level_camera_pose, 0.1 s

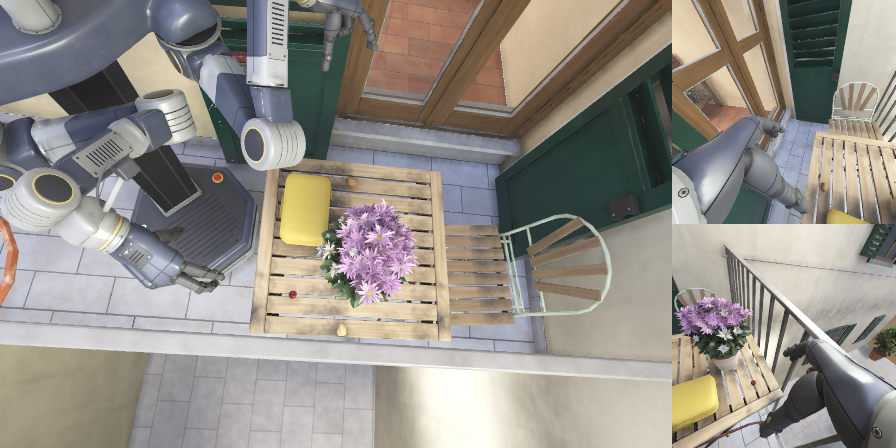R -172 640 141, 36 90 23, 64 -6 -76, 96, tips 15 -12 123, 24 105 124, 6 106 125, -10 40 66, -21 39 60. L 99 562 557, 26 90 -35, -83 3 -55, 96, tips 15 12 123, 24 -106 124, 6 -106 125, -10 -40 66, -21 -39 60. Camera 1710, 12 94 31, 99 -13 0
R457660285536590523564494424096t500500500i500500500m500500500r500500500l500500500 L525640389526590465417503445096t500500500i500500500m500500500r500500500l500500500

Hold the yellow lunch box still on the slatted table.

R460662284535592516564489424096m499500500
